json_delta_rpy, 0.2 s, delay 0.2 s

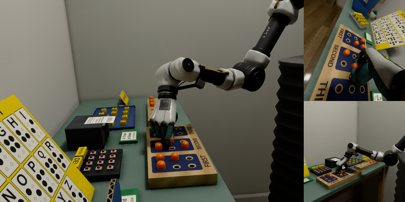R 551 -209 27, 0 0 -100, 71 70 0, 8, tips 18 31 106, 18 62 108, 6 45 64, -10 41 58, -22 41 53. Base. Camera 945 370 365, -49 -83 -27, -85 52 -6

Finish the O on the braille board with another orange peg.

{"arm": {"position": {"x": 0.1, "y": -0.1, "z": 1.3}, "grip": 0.14, "thumb": {"thumb_x": 0.1, "thumb_y": -5.2, "thumb_z": 0.5}, "index": {"index_x": -0.3, "index_y": 5.3, "index_z": 0.1}}}
